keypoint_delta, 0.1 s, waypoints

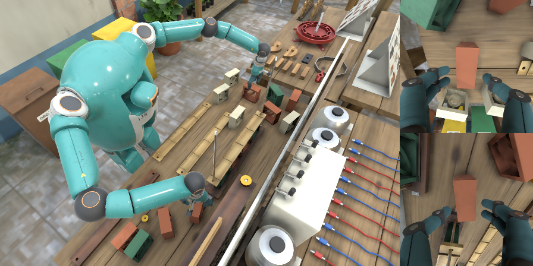R -36 922 344, -1 100 9, -97 -3 26, 55, tips 0 -37 145, 12 36 146, -12 35 146. L 293 921 1062, -5 100 8, -62 3 -78, 60, tips 0 39 145, 12 -38 146, -12 -38 146. Base. Camera 1049, -2 80 60, 100 3 0

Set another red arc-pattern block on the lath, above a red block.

R500502500504500499496500501t500500500i500500500m500500500 L499502499505500506499500498t500498500i500501500m500501500 B500500500
